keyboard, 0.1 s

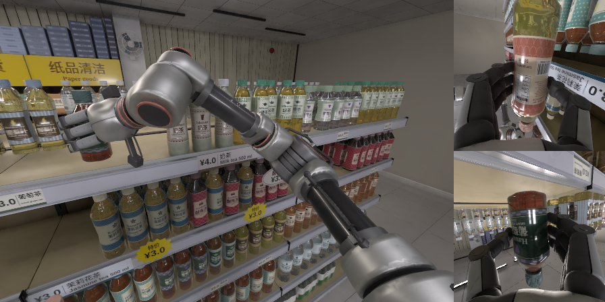R -295 101 388, -84 34 42, -45 0 -90, 52, tips 0 -34 144, 23 35 147, 0 36 146, -23 33 146. L -340 503 220, 64 16 75, -76 0 65, 49, tips 0 36 145, 23 -30 146, 0 -31 146, -23 -32 147. Base. Camera 1649, 0 35 94, 100 0 0

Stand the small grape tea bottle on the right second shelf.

R> d19 r1 s10 q1 x15 L> x15
